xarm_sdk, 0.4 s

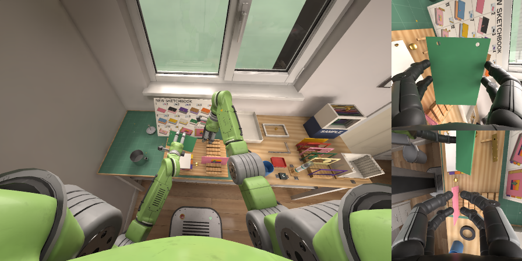R 498 -42 247, -26 21 -94, 96 -3 -27, 13, tips 19 -14 146, 18 14 146, -18 14 146, -18 -14 146. L 503 124 201, 83 1 -55, 53 -27 80, 102, tips 18 60 147, 18 -58 147, -18 -58 147, -18 60 146. Base. Head 2 55. Camera 106 4 887, 58 2 -82, 4 -100 0
right.set_servo_cartesian([498.3, -42.5, 246.6, -163.8, -11.4, 85.2])
right.set_gripper_position(85)
right.move_thumb(18.6, -14.1, 146.4)
right.move_index(18.4, 14.5, 146.3)
right.move_middle(-18.4, 14.1, 146.3)
right.move_ring(-18.4, -14.1, 146.3)
left.set_servo_cartesian([502.8, 123.5, 201.3, 124.7, -13.6, 81.6])
left.set_gripper_position(690)
left.move_thumb(18.4, 60.2, 147.2)
left.move_index(18.4, -58.2, 147.0)
left.move_middle(-18.4, -58.2, 146.9)
left.move_ring(-18.4, 59.6, 146.3)
base.move(0.0, 0.0, 0.0)
head.move(2.4, 54.7)

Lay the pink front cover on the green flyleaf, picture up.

right.set_servo_cartesian([457.5, -124.3, 211.5, -176.0, -2.7, 88.8])
right.set_gripper_position(86)
right.move_thumb(18.6, -14.3, 146.4)
right.move_index(18.4, 14.6, 146.3)
right.move_middle(-18.4, 14.2, 146.2)
right.move_ring(-18.4, -14.3, 145.9)
left.set_servo_cartesian([478.1, 128.9, 159.8, 149.2, -6.6, 83.5])
left.set_gripper_position(589)
left.move_thumb(18.4, 56.9, 147.7)
left.move_index(18.4, -50.5, 148.2)
left.move_middle(-18.4, -49.6, 148.1)
left.move_ring(-18.4, 49.2, 147.8)
base.move(0.0, 0.1, 0.0)
